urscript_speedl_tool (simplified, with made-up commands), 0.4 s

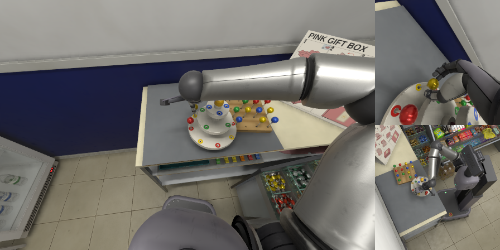R 26 383 342, 9 100 0, 9 -1 100, 33, tips 12 17 104, 20 62 105, 5 63 106, -8 34 53. Base. Head 9 56. Camera 511, 0 83 55, 100 0 0

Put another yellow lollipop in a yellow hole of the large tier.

speedl(in_tool([-0.092, 0.075, -0.050, -0.01, 0.04, -0.37]), a=5)
rq_move(149)
set_thumb([0.000, 0.000, 0.000])
set_index([0.000, 0.000, 0.000])
set_middle([0.000, 0.000, 0.000])
set_ring([0.000, -0.001, 0.003])
set_base([0.000, 0.000, 0.000])
set_head([0.00, 0.00])
